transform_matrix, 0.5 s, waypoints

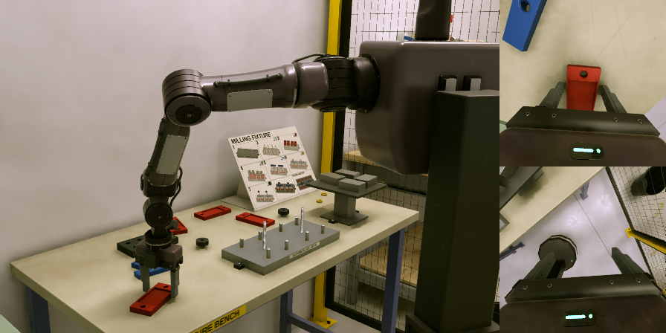R 458 -389 1112, 0 0 -100, 0 -100 0, 110. L 295 563 872, 0 0 -100, -63 -77 0, 72. Base. Camera -893 722 1500, 92 -30 -25, -31 -95 1
right matrix: 1.000 -0.001 0.001 0.458 -0.001 -1.000 0.003 -0.389 0.001 -0.003 -1.000 1.112; gripper: 0.110
left matrix: 0.774 -0.633 0.003 0.295 -0.633 -0.774 -0.002 0.563 0.003 -0.001 -1.000 0.872; gripper: 0.072
base: 0.000 0.000 0.000

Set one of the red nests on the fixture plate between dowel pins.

right matrix: 1.000 -0.001 0.001 0.457 -0.001 -1.000 0.003 -0.389 0.001 -0.003 -1.000 1.112
left matrix: 0.774 -0.633 0.002 0.296 -0.633 -0.774 -0.002 0.563 0.003 0.001 -1.000 0.866; gripper: 0.032
